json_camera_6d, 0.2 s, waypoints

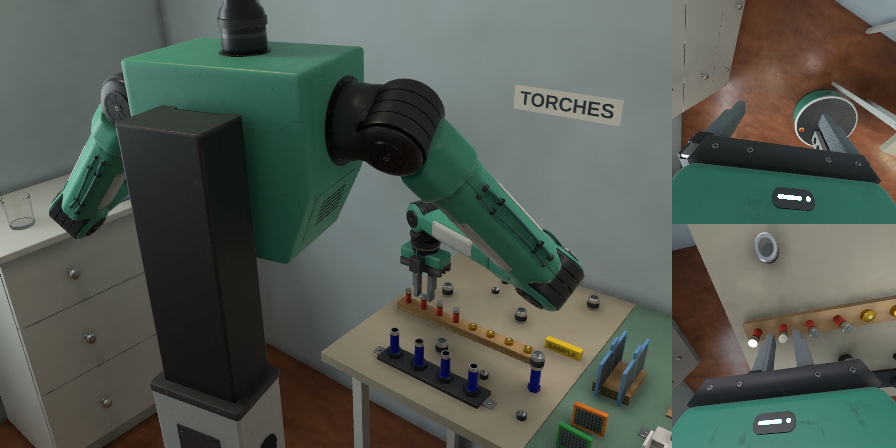R 211 166 1509, 3 90 44, 75 27 -60, 26. L -367 -76 1705, 4 90 44, 89 17 -42, 110. Base. Camera 1661, -4 -90 -44
{"right": {"position": [0.211, 0.166, 1.509], "rotation": [0.657, -0.352, 0.667, 0.753, 0.267, -0.601], "gripper": 0.026}, "left": {"position": [-0.367, -0.076, 1.705], "rotation": [0.454, -0.405, 0.794, 0.890, 0.170, -0.423], "gripper": 0.110}, "base": [0.000, 0.000, 0.000]}

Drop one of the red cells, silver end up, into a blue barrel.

{"right": {"position": [0.211, 0.165, 1.508], "rotation": [0.664, -0.353, 0.659, 0.747, 0.274, -0.605], "gripper": 0.009}, "left": {"position": [-0.366, -0.077, 1.705], "rotation": [0.454, -0.406, 0.793, 0.890, 0.170, -0.422], "gripper": 0.110}, "base": [0.000, 0.000, 0.000]}
